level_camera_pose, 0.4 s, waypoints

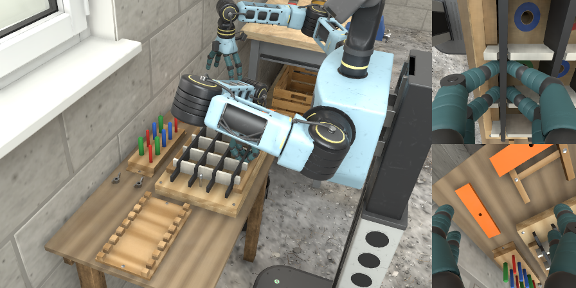R 59 696 1383, 0 100 0, 63 0 -78, 112, tips 19 -66 131, 19 66 131, -19 66 131, -19 -66 131. L 122 800 1036, 0 100 0, -93 0 36, 2, tips 19 8 131, 19 -10 131, -19 -10 131, -19 8 131. Base. Camera 836, 3 59 81, 100 -4 0
R515674596500600500563500422112t500500500i500500500m500500500r500500500 L530700509500600500407500536002t500500500i500500500m500500500r500500500 B500500500

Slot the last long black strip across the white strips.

R515674596500600500563500422088t500516500i500485500m500485500r500515500 L531700509500600500407500536006t500504500i500497500m500497500r500504500
